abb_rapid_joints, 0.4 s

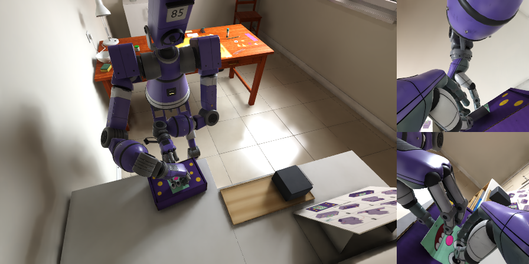R joints 68 26 -33 89 74 -92 -59, 508 -90 889, 7 -1 -100, -10 99 -2, 17, tips 15 31 124, 21 61 125, 4 64 125, -13 65 122. L joints 48 1 -78 100 -67 -90 77, 454 -100 907, 78 10 -61, -61 -8 -79, 20, tips 16 -27 125, 24 -61 125, 6 -62 126, -10 -40 65. Torso joints 430. Base. Camera 910 -121 1644, -64 20 -75, 31 95 -1
T_ROB_R: MoveAbsJ [68.0,25.9,-32.5,89.3,73.8,-91.6,-59.4], vmax, fine, tool0;
T_ROB_R: g_MoveTo 16.7;
T_ROB_R: Set_thumb [15.1,30.9,123.9];
T_ROB_R: Set_index [20.9,61.3,124.7];
T_ROB_R: Set_middle [4.0,63.9,125.1];
T_ROB_R: Set_ring [-12.6,64.7,122.0];
T_ROB_L: MoveAbsJ [47.7,0.9,-77.8,100.0,-67.0,-89.6,76.9], vmax, fine, tool0;
T_ROB_L: g_MoveTo 19.8;
T_ROB_L: Set_thumb [15.9,-26.5,124.6];
T_ROB_L: Set_index [23.5,-61.0,125.5];
T_ROB_L: Set_middle [6.3,-61.5,125.5];
T_ROB_L: Set_ring [-9.9,-40.0,65.5];
Set_torso [430.3];
Set_base [0.0,0.0,0.0];

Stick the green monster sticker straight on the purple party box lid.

T_ROB_R: MoveAbsJ [67.3,26.0,-33.1,88.7,72.7,-91.1,-60.1], vmax, fine, tool0;
T_ROB_R: g_MoveTo 25.5;
T_ROB_R: Set_thumb [15.2,29.3,124.2];
T_ROB_R: Set_index [21.9,74.5,127.9];
T_ROB_R: Set_middle [4.0,64.8,126.0];
T_ROB_R: Set_ring [-12.6,65.5,122.0];
T_ROB_L: MoveAbsJ [47.5,0.7,-78.0,101.3,-67.1,-90.2,75.7], vmax, fine, tool0;
T_ROB_L: g_MoveTo 2.8;
T_ROB_L: Set_thumb [13.7,-33.9,123.7];
T_ROB_L: Set_index [23.5,-61.1,125.5];
T_ROB_L: Set_middle [6.3,-61.9,125.7];
T_ROB_L: Set_ring [-9.9,-40.0,65.7];
Set_base [0.0,0.1,0.0];
